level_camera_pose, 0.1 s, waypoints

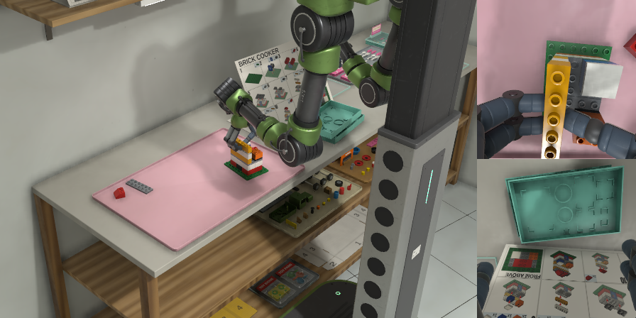R 353 1037 2296, 0 100 0, -61 0 -79, 126, tips 0 -75 146, 12 74 147, -12 74 147. L 23 1162 1933, -6 100 -3, 78 6 62, 9, tips 0 12 125, 12 -14 129, -12 -14 129. Base. Camera 2034, 1 53 85, 100 -1 0
R588759824500600500439500421126t500500500i500500500m500500500 L506790733494600497578506562009t500500500i500500500m500500500 B500500500

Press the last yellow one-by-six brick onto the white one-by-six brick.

R588759824499600500438500421126 L505790733495600497578506562000t500490496i500511496m500512495 B499501500
